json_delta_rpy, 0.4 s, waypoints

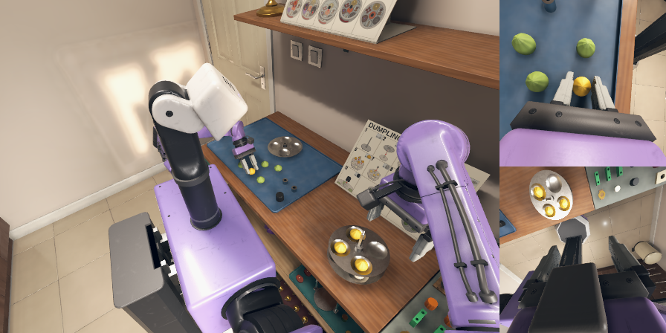R 369 -209 397, 0 0 -100, 0 -100 0, 94. L 357 492 30, 5 -58 -81, -99 -10 1, 36. Base. Camera 22 -379 863, 27 71 -66, 90 -43 -10

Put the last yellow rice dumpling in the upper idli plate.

{"right": {"position": {"x": 0.0, "y": -0.3, "z": -0.1}}, "left": {"position": {"x": 0.1, "y": 0.2, "z": 5.3}, "rotation": {"roll": 0.1, "pitch": 0.0, "yaw": 0.0}, "grip": 0.34}}
